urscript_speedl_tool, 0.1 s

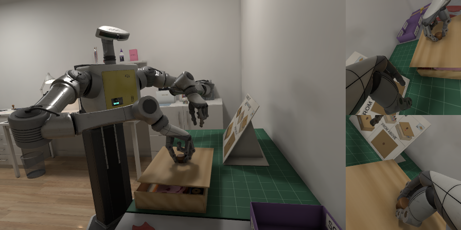R 3 321 728, 0 100 0, 99 0 15, 15, tips 16 35 133, 26 66 135, 7 66 135, -11 47 60. L 101 257 978, 0 100 0, -51 0 86, 17, tips 15 -27 134, 16 -75 135, 7 -46 79, -11 -43 71. Base. Camera 430, -2 21 98, 100 8 0

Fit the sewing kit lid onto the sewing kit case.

speedl(in_tool([0.004, -0.021, 0.015, -0.06, -0.06, 0.00]), a=5) # right
rq_move(254) # right
set_thumb([0.000, 0.000, 0.000]) # right
set_index([0.000, 0.000, 0.000]) # right
set_middle([0.000, 0.000, 0.000]) # right
set_ring([0.000, 0.000, 0.000]) # right
speedl(in_tool([0.000, 0.000, 0.000, 0.00, 0.00, 0.00]), a=5) # left
rq_move(212) # left
set_thumb([0.000, 0.000, 0.000]) # left
set_index([0.000, 0.000, 0.000]) # left
set_middle([0.000, 0.000, 0.000]) # left
set_ring([0.000, 0.000, 0.000]) # left
set_base([0.000, 0.000, 0.00])
